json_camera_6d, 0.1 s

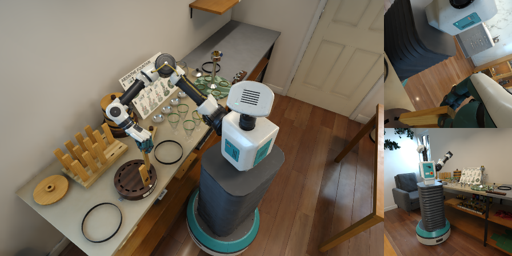R -221 100 1015, -2 87 50, 99 10 -14, 9, tips 15 35 125, 22 58 126, 5 59 126, -10 40 66, -22 39 60. Base. Camera 1857, 3 -67 -74
{"arm": {"position": [-0.221, 0.100, 1.015], "rotation": [0.167, -0.492, 0.854, 0.986, 0.097, -0.137], "gripper": 0.009, "thumb": [0.015, 0.035, 0.125], "index": [0.022, 0.058, 0.126], "middle": [0.005, 0.059, 0.126], "ring": [-0.010, 0.040, 0.066], "little": [-0.022, 0.039, 0.060]}, "base": [0.000, 0.000, 0.000]}

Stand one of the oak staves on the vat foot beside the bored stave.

{"arm": {"position": [-0.187, 0.126, 0.994], "rotation": [0.113, -0.498, 0.860, 0.994, 0.046, -0.103], "gripper": 0.000, "thumb": [0.015, 0.045, 0.122], "index": [0.021, 0.052, 0.124], "middle": [0.004, 0.055, 0.124], "ring": [-0.010, 0.040, 0.066], "little": [-0.022, 0.039, 0.059]}, "base": [0.000, 0.000, 0.000]}
